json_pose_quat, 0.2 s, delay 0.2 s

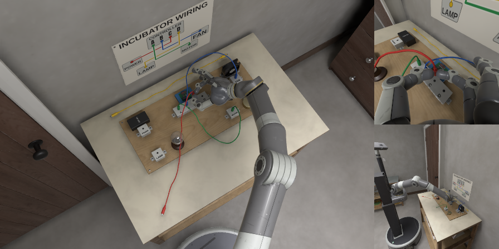R 724 -356 101, 65 53 -55, 63 -78 0, 4, tips 0 -18 159, 30 95 176, 0 9 160, -30 95 176. Base. Camera 225 46 1453, 28 -20 -94, -60 -80 0
{"arm": {"position": [0.724, -0.356, 0.101], "rotation": [0.157, -0.830, -0.296, -0.445], "gripper": 0.004, "thumb": [0.000, -0.018, 0.159], "index": [0.030, 0.095, 0.176], "middle": [0.000, 0.009, 0.160], "ring": [-0.030, 0.095, 0.176]}, "base": [0.000, 0.000, 0.000]}

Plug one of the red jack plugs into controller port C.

{"arm": {"position": [0.724, -0.355, 0.092], "rotation": [0.157, -0.830, -0.293, -0.448], "gripper": 0.000, "thumb": [0.000, -0.010, 0.154], "index": [0.030, 0.092, 0.178], "middle": [0.000, -0.002, 0.154], "ring": [-0.030, 0.092, 0.178]}}
